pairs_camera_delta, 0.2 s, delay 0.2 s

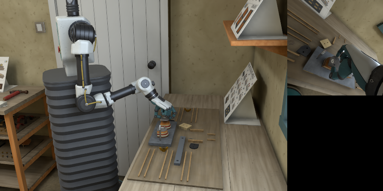R 113 127 1502, 4 94 33, 96 5 -28, 25, tips 16 19 107, 17 74 108, 6 45 63, -10 43 56, -22 42 50. Base. Camera 1486, -4 -95 -32

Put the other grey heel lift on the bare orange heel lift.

position x=+1 y=+13 z=+5 grip=-15 thumb thumb_x=+0 thumb_y=+4 thumb_z=-1 index index_x=+0 index_y=-5 index_z=-1 middle middle_x=+0 middle_y=+0 middle_z=+0 ring ring_x=+0 ring_y=+0 ring_z=+0 little little_x=+0 little_y=+0 little_z=+0 | base forward=+0 left=+0 turn_left=+0.0
